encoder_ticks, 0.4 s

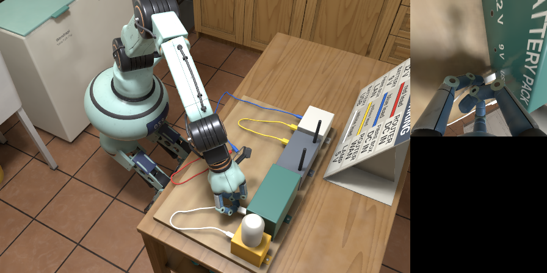R joints 35 27 78 22 50 -4, 539 -322 910, 34 -2 -94, 70 -66 27, 9, tips 0 1 138, -18 -10 95, -10 11 137. Torso joints 132. Base. Camera 767 -814 1825, -35 55 -76, 86 51 -3
2450,2351,2939,2294,2615,2007,9,0,1,138,-18,-10,95,-10,11,137,132,0,0,2048

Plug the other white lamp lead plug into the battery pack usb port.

2446,2344,2956,2309,2576,2025,8,0,12,129,-18,-10,95,-3,2,132,132,0,0,2048
